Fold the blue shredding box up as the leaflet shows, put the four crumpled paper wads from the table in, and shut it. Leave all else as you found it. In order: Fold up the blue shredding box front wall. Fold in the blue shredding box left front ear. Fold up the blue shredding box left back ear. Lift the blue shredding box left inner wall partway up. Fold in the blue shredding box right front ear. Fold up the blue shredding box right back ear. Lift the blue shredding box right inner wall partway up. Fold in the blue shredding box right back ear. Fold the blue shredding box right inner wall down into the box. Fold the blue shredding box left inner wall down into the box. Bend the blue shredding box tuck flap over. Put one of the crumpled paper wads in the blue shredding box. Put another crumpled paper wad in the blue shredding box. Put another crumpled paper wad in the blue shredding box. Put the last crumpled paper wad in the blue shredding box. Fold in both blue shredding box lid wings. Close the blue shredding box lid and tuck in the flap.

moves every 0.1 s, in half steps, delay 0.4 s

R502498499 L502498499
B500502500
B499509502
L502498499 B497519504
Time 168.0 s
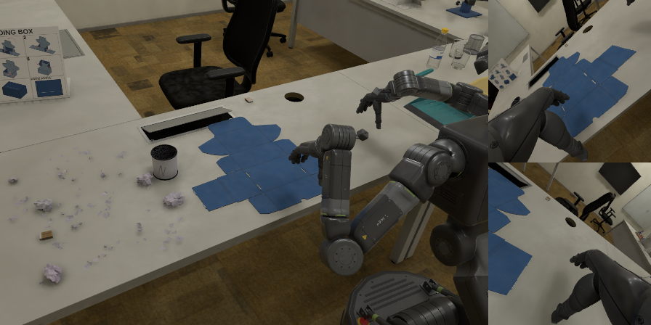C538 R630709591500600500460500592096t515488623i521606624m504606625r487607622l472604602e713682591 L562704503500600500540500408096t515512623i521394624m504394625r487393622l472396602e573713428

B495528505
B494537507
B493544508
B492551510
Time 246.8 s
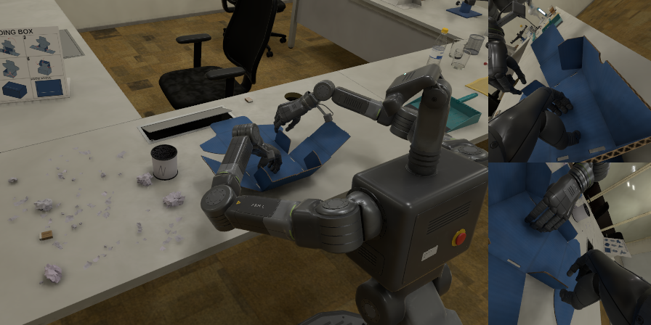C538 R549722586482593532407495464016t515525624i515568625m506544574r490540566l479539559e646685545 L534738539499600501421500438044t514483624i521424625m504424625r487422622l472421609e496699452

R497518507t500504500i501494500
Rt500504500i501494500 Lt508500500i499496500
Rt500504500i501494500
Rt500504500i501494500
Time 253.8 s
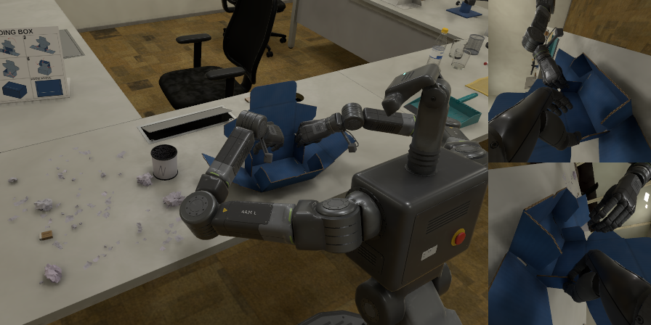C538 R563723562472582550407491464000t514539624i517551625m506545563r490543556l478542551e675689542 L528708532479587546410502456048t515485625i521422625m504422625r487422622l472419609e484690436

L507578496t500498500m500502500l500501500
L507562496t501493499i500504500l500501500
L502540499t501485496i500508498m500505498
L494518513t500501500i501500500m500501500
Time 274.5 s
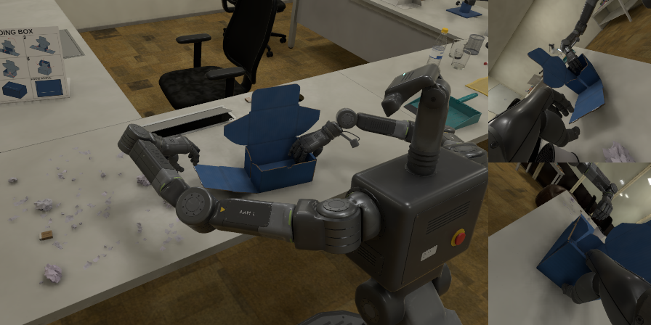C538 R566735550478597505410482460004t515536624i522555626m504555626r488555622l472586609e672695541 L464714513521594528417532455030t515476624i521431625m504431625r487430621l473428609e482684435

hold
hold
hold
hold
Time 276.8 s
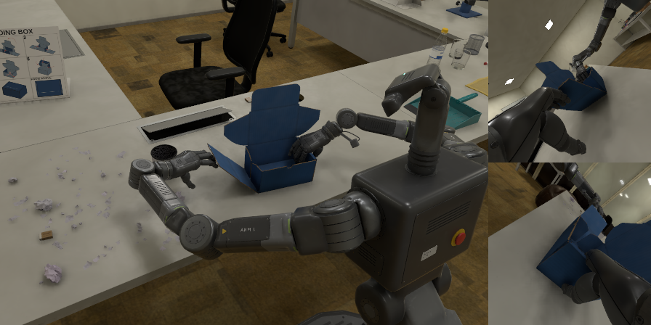C538 R566735550478597505410482460004t515536624i522555626m504555626r488555622l472586609e672695541 L479721514547576545432564464085t515504625i521404625m504403625r487403622l473403606e485700428

L588478538503518498500
L580478536501518502500
L578480537499516503500
L581488537498514501500
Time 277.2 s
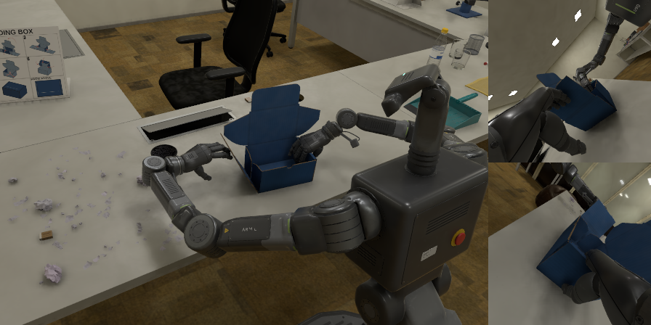C538 R566735550478597505410482460004t515536624i522555626m504555626r488555622l472586609e672695541 L493717520560567545437573475085t515504625i521404625m504403625r487403622l473403606e488703432

L582498535498508501500i501498500e517508527
L579504529e514512515
L550504517
hold
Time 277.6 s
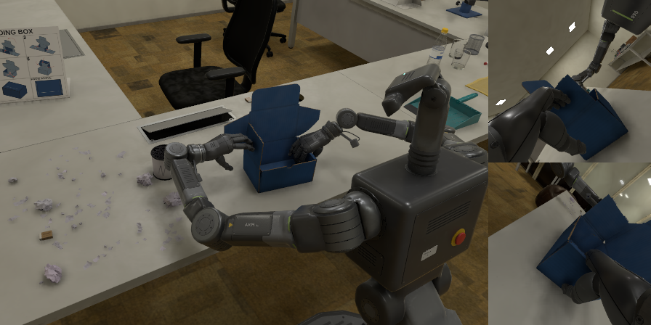C538 R566735550478597505410482460004t515536624i522555626m504555626r488555622l472585609e672695541 L510713527565566538435574484085t515504625i521404626m504403625r487403622l473403606e492705439

L503500501
Lt500498500
L503502498499500503500t500499500i500502499m500503500r500503500l500502501
L508510493496498512500i499504500m500506500r500505500l500504502
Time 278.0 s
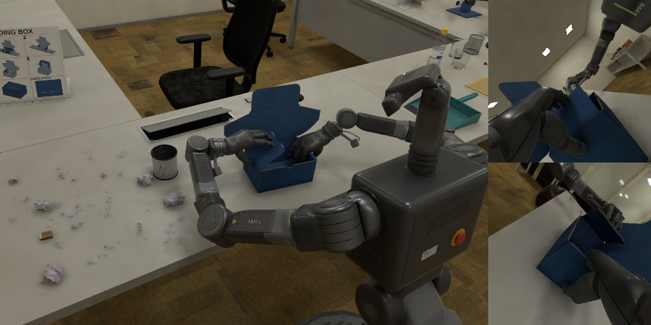C538 R566735550478597505410482460004t515536624i522555626m504555626r488555622l472585609e672695541 L525713533566566535434573486087t515505624i521403626m504403625r487403622l473403606e495707444

L512518488491496524500i500505500
L511518491489496532500i500507500m500505500r500505500l500504502
L508512498489496535500m500505500r500505500l500504502
L507508503487494536500i500506500m500505500r500505500l500505501
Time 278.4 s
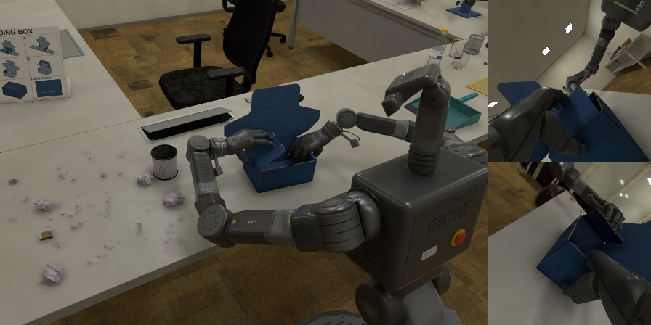C538 R566735550478597505410482460004t515536624i522555626m504555626r488555622l472585609e672695541 L525713533565568535433572485086t514505624i521404625m504404625r487404622l473404606e495707443

L507510503487494536500i500507500m500505500r500505500l500505501
L507512503487494536500i500507500m500505500r500505500l500505500
L505516504486494534500i500507500m500505500r500505500l500505500e488466512
Rt503525489r501492496l500499500 L504518502486494534500i500507500m500505500r500505500l500504500
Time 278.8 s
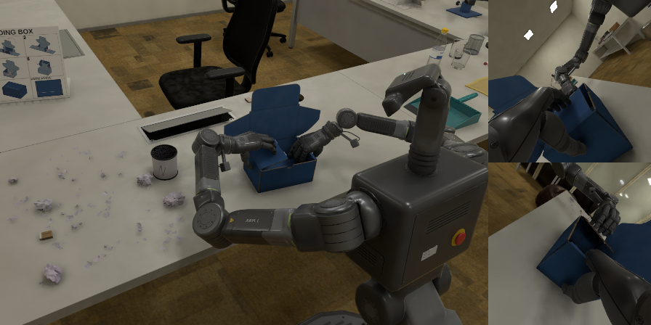C538 R566735550478597505410482460004t515536624i522555626m504555626r488555622l472585609e672695541 L526717532547583530419554478080t515504624i521409625m504410625r487411622l473410609e492704441

L502520503487494536500i500501500m500505500r500505500l500505500
L504520502487496536500m500505500r500505500l500505500
L501524502488496533500t500492501i499504500m500501500r500504500l500503500
L497524499491496524500t500491501
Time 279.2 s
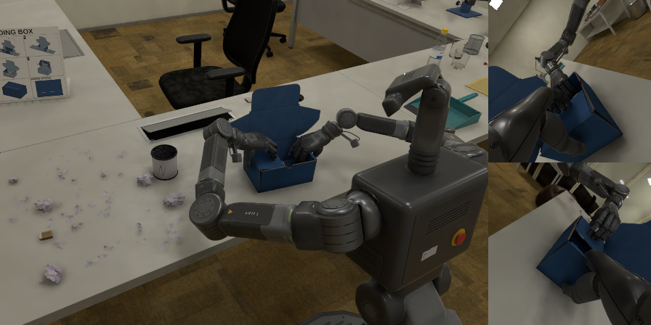C538 R566735550478597505410482460004t515536624i522555626m504555626r488555622l472585609e672695541 L527721532522595522409529470073t515504624i521416625m504416625r487417622l473417609e489697442

L493524497496498512500
L493522497t500495500i500504500m500502500r500502500l499501500
L493520497t500496500i500504500r500503500l499502500
L493516497i500504500m500503500l500503500
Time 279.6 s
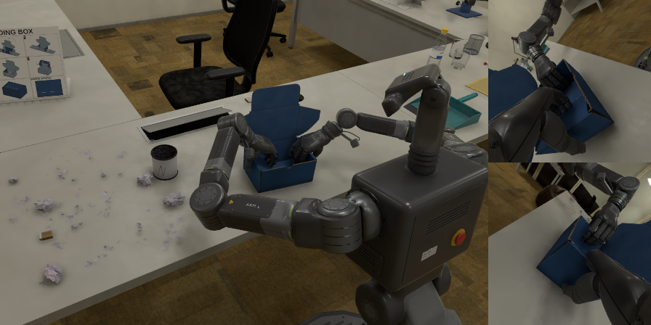C538 R566735550478597505410482460004t516536624i522555626m504555626r488555622l472584609e672695541 L526726533498599514406503465066t515500625i521419625m504420625r487422622l473422609e489692446

L493514497t500497500i500504500m500503500r500503500l500503500
L493512497t500497500i500504500m500503500r500503500l500503500
L493512497t500497500i500504500m500503500r500503500l500503500
L493510497t500496499i500505500m500504500r500504500l500504500
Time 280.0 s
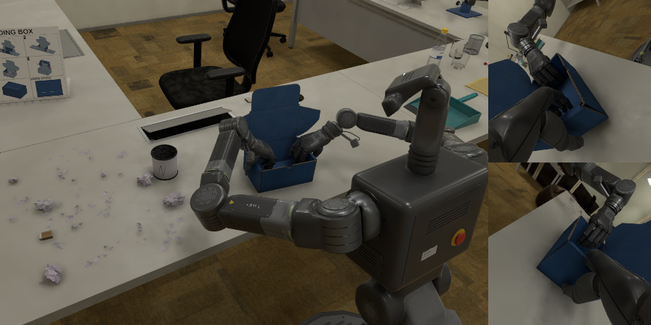C538 R566735550478597505410482460004t516536624i522555626m504555626r488555622l472584609e672695541 L524730532495599513406500465056t515493625i521423625m504421625r487425622l472423609e489693446

L493508497t500496499i500505500m500504500r500504500l500504500
L495506496t500495499i500506500m500505500r500505500l500505500
L495504496t500493500i500507500m500506500r500506500l500505500
L493502497t501492499i500508499m500506499r500506500l500505500
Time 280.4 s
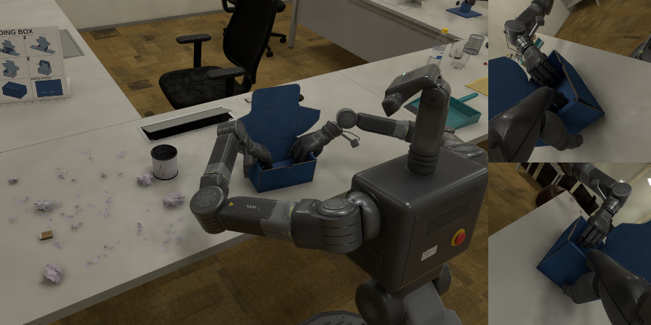C538 R566735550478597505410482460004t516536624i522555626m504555626r488555622l472584609e672695541 L523733532495599513406500465049t515490625i520426625m504425625r487429622l472427609e489694445

L492502495t501491499i500509499m500506499r500502499l500505500
L490502495501500497500t500491499i500511498m500507499r501503499l500505500
L488500496501500495500t500492499i500511498m500507499l500504500
L488498496503500493500t500494499i500512498m500507499
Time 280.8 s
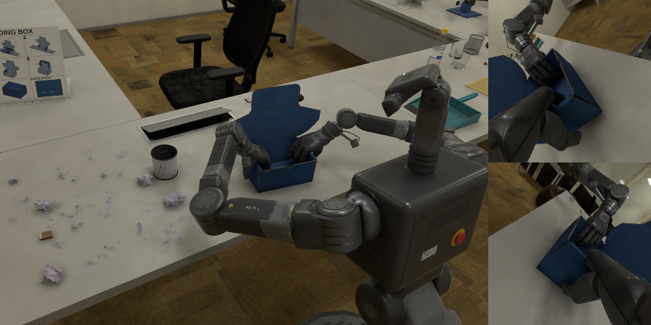C538 R566735550478597505410482460004t516536624i522555626m504555626r488555622l472584609e672695541 L522734531495599513406500465037t515483624i520431625m504431625r487433622l472433609e489694444

L490496495503500493500t500495499i500512497m500507498
L490494495503500493500t500495499i500512497m501507498
L491494496501500495500t500494498i500512496m501507497r500503499l500502499
Lt501489497i499517496m500511497
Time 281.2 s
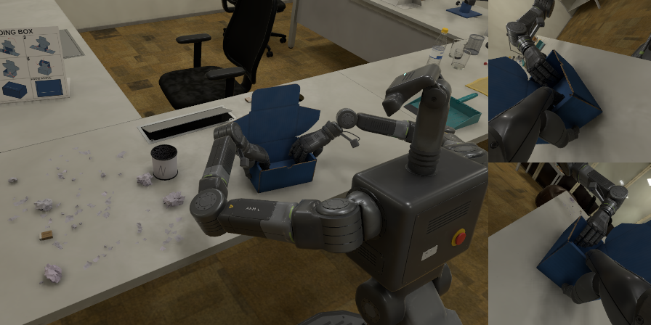C538 R566735550478597505410482460004t516536624i522555626m504555626r488555622l472584609e672695541 L522734531499599514406504466026t516473623i521433626m504433626r488434622l472438609e489695444

Lt501489497m500511497r500503499
Lt501489497i499515496
Lt501486497i500515496m501509498
L496496498t501485496i500515496m500509498r500501500
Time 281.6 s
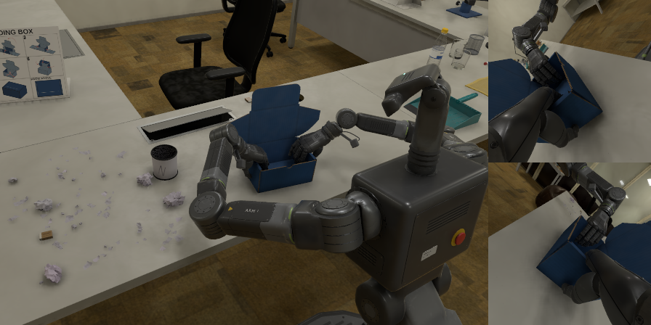C538 R566735550478597505410482460004t516536624i522555626m504555626r488555622l472584609e672695541 L521734531503599516406508467021t516471622i521435625m504435625r488436621l472439609e489696443

Lt501484495i500515495m500509497
Lt502482494i499517495m500511497r500501500
Lt502481493i499515495r500501500
Lt502481493i499514495m501508498r500501500
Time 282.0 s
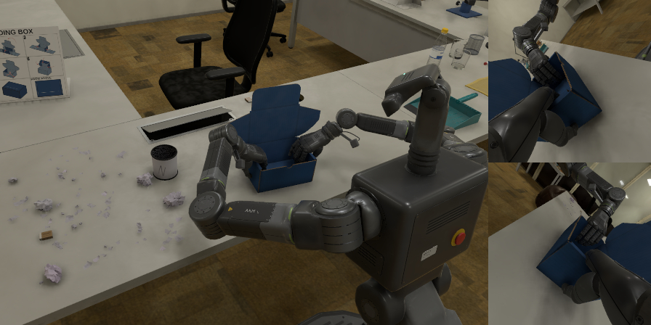C538 R566735550478597505410482460004t516536624i522555626m504555626r488555622l472584609e672695541 L521734531503599516406508466012t516468622i521441626m504441625r488438621l472440609e489696443

Lt502478492i499516494m501509497r500502500
Lt503477491i498517493m501510496
L503498501503500493500m500510496
L504498500507502484500t501481493i496515494m500509496r500501500
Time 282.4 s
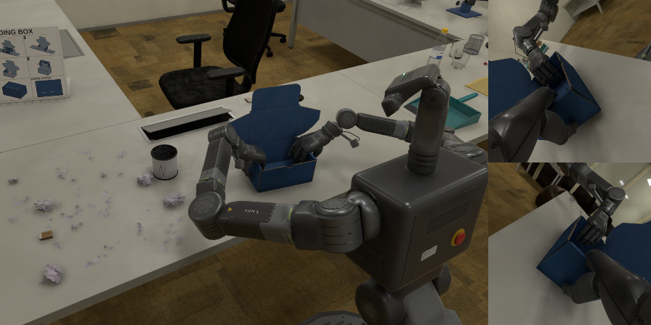C538 R566735550478597505410482460004t516536624i522555626m504555626r488555622l472584609e672695541 L520733531503599516406508466004t516465622i521447625m504446625r488439621l472440609e489696442

L505498501505502485500t501484495i498512496m500507497
Lt502487496i499510497
Lt502488497i500509497m500505498l500499501
Lt502489497i499508497
